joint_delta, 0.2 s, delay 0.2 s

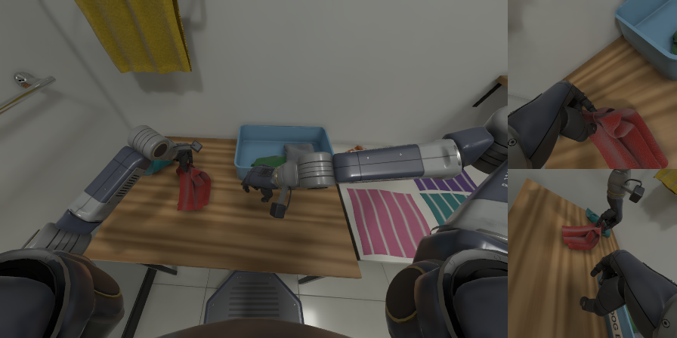R joints 39 100 -106 123 60 -35 43, 372 -5 145, 5 8 -100, 52 85 9, 28, tips 15 17 124, 15 76 125, 6 44 74, -10 40 66, -21 39 59. L joints 58 58 -75 103 41 -83 35, 512 246 110, -8 0 -100, -100 -3 8, 4, tips 4 -32 123, 17 -56 123, 7 -45 63, -10 -43 56, -22 -42 51. Torso joints 501. Base. Head 0 52. Camera 108 1 615, 61 0 -79, 0 -100 0

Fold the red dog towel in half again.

R438501490462544521443501t500500500i500500500m500500499r500500500l499500500 L445510497388507551476496t512481495i501510496m500500500r500500500l501501501 B500500500
